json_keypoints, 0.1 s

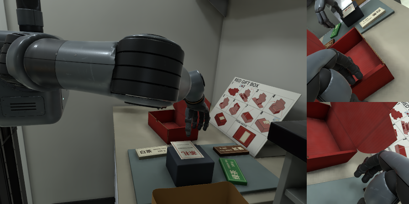R 577 -84 975, 0 1 -100, 78 63 1, 63, tips 17 7 123, 27 86 125, 6 86 124, -16 87 121. L 562 286 960, -1 0 -100, -9 100 0, 43, tips 17 -17 124, 26 -76 124, 6 -77 124, -15 -77 120. Base. Camera 209 -699 1275, 30 91 -27, 95 -30 5
{"right": {"points": [577.2, -85.1, 1095.5, 545.1, -110.4, 975.2, 609.8, -58.5, 975.7], "thumb": [16.5, 6.8, 123.3], "index": [27.1, 86.1, 124.7], "middle": [5.6, 86.3, 124.1], "ring": [-16.2, 87.1, 120.8]}, "left": {"points": [563.1, 285.6, 1080.0, 559.4, 317.4, 960.2, 564.7, 254.8, 959.9], "thumb": [16.8, -17.1, 123.9], "index": [26.2, -76.2, 124.4], "middle": [5.6, -76.7, 124.4], "ring": [-15.3, -76.9, 120.5]}, "base": [0.0, 0.0, 0.000]}

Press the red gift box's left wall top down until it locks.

{"right": {"points": [577.3, -85.2, 1095.4, 545.3, -110.4, 975.2, 609.8, -58.6, 975.6], "thumb": [16.6, 6.5, 123.3], "index": [27.0, 85.6, 125.2], "middle": [5.6, 85.7, 124.7], "ring": [-16.7, 87.8, 120.8]}, "left": {"points": [562.5, 286.3, 1071.9, 558.7, 317.9, 952.0, 564.1, 255.5, 951.7], "thumb": [16.9, -17.2, 123.9], "index": [26.4, -76.1, 125.2], "middle": [5.6, -76.4, 124.3], "ring": [-15.7, -77.2, 120.4]}, "base": [0.1, 0.0, -0.001]}
